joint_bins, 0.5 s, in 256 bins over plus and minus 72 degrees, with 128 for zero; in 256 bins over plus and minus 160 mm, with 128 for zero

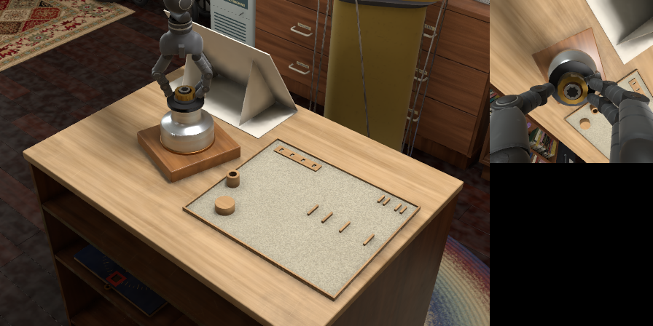R joints 108 68 -120 114 -75 0 26, 631 -491 209, 0 -1 -100, -32 95 -1, 61, tips 0 -42 177, 15 41 178, -15 41 178. Torso joints 836. Base. Camera 2101 -9 1175, -77 -16 -62, -21 98 0

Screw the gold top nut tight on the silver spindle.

132 127 123 128 130 129 35 102 128 128 128 128 128 128 128 128 128 128 128 128 128
